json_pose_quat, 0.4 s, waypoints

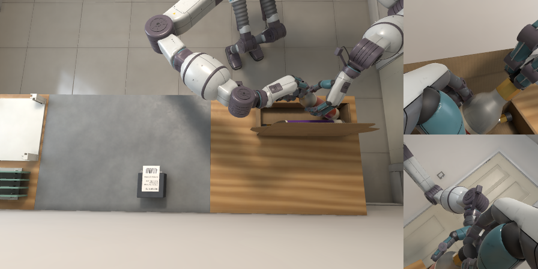R 716 -278 297, 30 62 -72, -11 78 62, 14, tips 21 41 152, 34 81 154, 8 70 152. L 749 -196 213, -21 -45 -87, -91 42 0, 53, tips 22 -20 153, 34 -93 155, 10 -94 155. Base. Camera 892 -723 1234, -18 5 -98, 39 92 -2
{"right": {"position": [0.716, -0.278, 0.297], "rotation": [0.161, -0.002, 0.929, 0.334], "gripper": 0.014, "thumb": [0.021, 0.041, 0.152], "index": [0.034, 0.081, 0.154], "middle": [0.008, 0.070, 0.152]}, "left": {"position": [0.749, -0.196, 0.213], "rotation": [0.216, 0.522, -0.814, 0.136], "gripper": 0.053, "thumb": [0.022, -0.020, 0.153], "index": [0.034, -0.093, 0.155], "middle": [0.010, -0.094, 0.155]}, "base": [0.000, 0.000, 0.000]}

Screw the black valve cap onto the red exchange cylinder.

{"right": {"position": [0.713, -0.278, 0.297], "rotation": [0.048, 0.298, 0.876, 0.377], "gripper": 0.000, "thumb": [0.026, 0.075, 0.138], "index": [0.031, 0.061, 0.148], "middle": [0.008, 0.059, 0.147]}, "left": {"position": [0.749, -0.197, 0.214], "rotation": [0.219, 0.523, -0.812, 0.138], "gripper": 0.038, "thumb": [0.027, -0.059, 0.143], "index": [0.032, -0.072, 0.150], "middle": [0.008, -0.077, 0.151]}}
